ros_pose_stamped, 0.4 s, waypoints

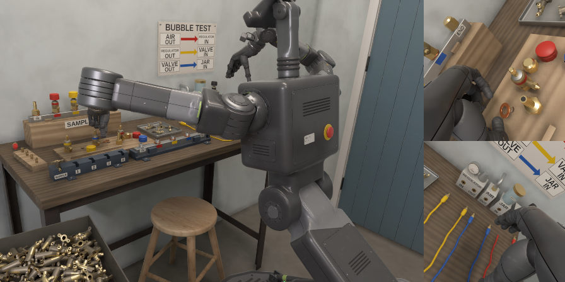R 452 -222 235, 0 0 -100, 100 0 0, 96, tips 15 -12 123, 21 106 124, 4 106 125, -13 107 122, -28 104 102. L 612 303 34, 0 0 -100, -87 50 0, 18, tips 17 -24 107, 17 -70 108, 6 -44 74, -10 -40 66, -21 -39 60. Base. Camera -509 857 479, 67 -66 -35, -69 -73 6
right_pose: {position: {x: 0.4521, y: -0.2223, z: 0.2349}, orientation: {x: -0.707, y: -0.707, z: 0.001, w: 0.001}}
right_gripper: {position: 0.0960}
right_thumb: {thumb_x: 0.0149, thumb_y: -0.0120, thumb_z: 0.1231}
right_index: {index_x: 0.0211, index_y: 0.1056, index_z: 0.1242}
right_middle: {middle_x: 0.0039, middle_y: 0.1063, middle_z: 0.1253}
right_ring: {ring_x: -0.0126, ring_y: 0.1067, ring_z: 0.1216}
right_little: {little_x: -0.0281, little_y: 0.1044, little_z: 0.1022}
left_pose: {position: {x: 0.6116, y: 0.3031, z: 0.0344}, orientation: {x: -0.500, y: 0.866, z: -0.001, w: 0.000}}
left_gripper: {position: 0.0180}
left_thumb: {thumb_x: 0.0168, thumb_y: -0.0239, thumb_z: 0.1066}
left_index: {index_x: 0.0171, index_y: -0.0700, index_z: 0.1078}
left_middle: {middle_x: 0.0062, middle_y: -0.0436, middle_z: 0.0744}
left_ring: {ring_x: -0.0097, ring_y: -0.0401, ring_z: 0.0657}
left_little: {little_x: -0.0215, little_y: -0.0389, little_z: 0.0596}
base: {forward: 0.0000, left: 0.0000, turn_left: 0.000}

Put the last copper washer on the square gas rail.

right_pose: {position: {x: 0.4523, y: -0.2224, z: 0.2347}, orientation: {x: -0.707, y: -0.707, z: 0.001, w: 0.001}}
left_pose: {position: {x: 0.6100, y: 0.3000, z: 0.0057}, orientation: {x: -0.495, y: 0.857, z: -0.070, w: -0.125}}
left_gripper: {position: 0.0177}
left_thumb: {thumb_x: 0.0168, thumb_y: -0.0242, thumb_z: 0.1066}
left_index: {index_x: 0.0172, index_y: -0.0701, index_z: 0.1078}
left_middle: {middle_x: 0.0063, middle_y: -0.0437, middle_z: 0.0746}
left_ring: {ring_x: -0.0098, ring_y: -0.0401, ring_z: 0.0653}
left_little: {little_x: -0.0209, little_y: -0.0390, little_z: 0.0591}
base: {forward: -0.0002, left: -0.0002, turn_left: 0.000}
